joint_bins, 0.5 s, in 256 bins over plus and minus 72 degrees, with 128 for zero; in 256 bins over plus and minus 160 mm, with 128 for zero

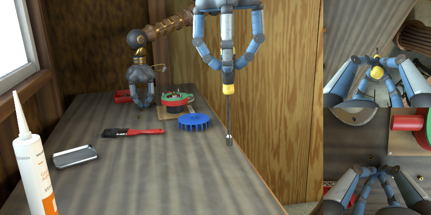R joints 54 66 -97 72 69 -76 -18, 743 -440 963, 0 0 -100, 78 63 1, 11, tips 0 -16 178, 15 0 178, 0 15 178, -15 0 179. L joints 55 100 -98 116 95 -78 127, 617 249 1249, 0 0 -100, -38 -92 0, 26, tips 0 23 177, 22 0 178, 0 -23 178, -21 0 177. Torso joints 564. Base. Camera 863 868 1383, -14 -94 -32, -98 18 -9

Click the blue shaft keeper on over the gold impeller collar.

130 130 130 133 129 125 130 0 128 128 128 128 128 128 128 128 128 128 128 128 128 128 128 128 128 128 128 15 128 128 128 128 128 128 128 128 128 127 128 129 128 128 128 128
